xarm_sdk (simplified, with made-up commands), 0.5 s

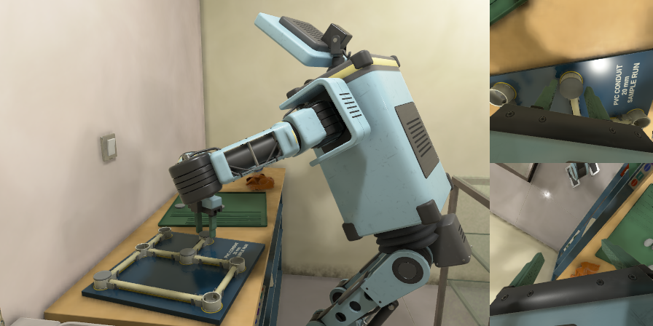R 323 -299 1006, 0 0 -100, 27 96 0, 110. L 419 293 777, -1 1 -100, -100 9 1, 52. Base. Camera -297 1074 1249, 57 -79 -23, -82 -58 -2
right.set_servo_cartesian([322.9, -298.8, 1006.0, -179.8, -0.2, 164.5])
right.set_gripper_position(850)
left.set_servo_cartesian([419.0, 293.0, 776.8, 179.4, 0.5, -95.4])
left.set_gripper_position(401)
base.move(0.0, 0.0, 0.0)

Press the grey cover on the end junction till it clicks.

right.set_servo_cartesian([322.9, -298.9, 1006.1, -179.8, -0.2, 164.5])
left.set_servo_cartesian([418.7, 292.6, 784.2, 179.5, 0.6, -95.4])
left.set_gripper_position(138)
base.move(0.1, 0.1, 0.0)
